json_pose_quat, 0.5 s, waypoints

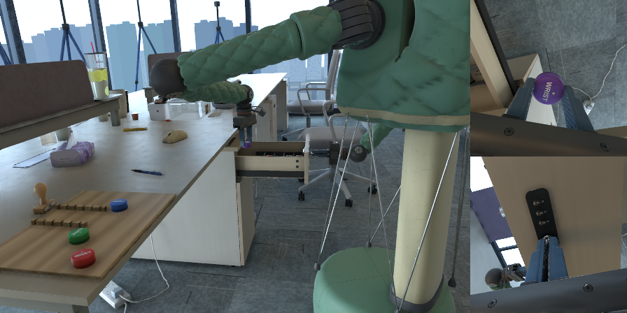R 450 -251 605, 87 49 0, 0 0 -100, 4. L 573 129 735, 0 -2 -100, -6 100 -2, 39. Base. Camera -412 1295 1140, 64 -71 -29, -75 -66 -5
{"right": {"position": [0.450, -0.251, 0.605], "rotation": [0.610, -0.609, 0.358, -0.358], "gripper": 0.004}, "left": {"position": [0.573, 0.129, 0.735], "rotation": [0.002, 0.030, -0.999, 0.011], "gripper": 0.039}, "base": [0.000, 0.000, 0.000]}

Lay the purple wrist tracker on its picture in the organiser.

{"right": {"position": [0.450, -0.252, 0.604], "gripper": 0.000}, "left": {"position": [0.658, -0.032, 0.694], "rotation": [-0.001, 0.133, -0.991, 0.016], "gripper": 0.030}}
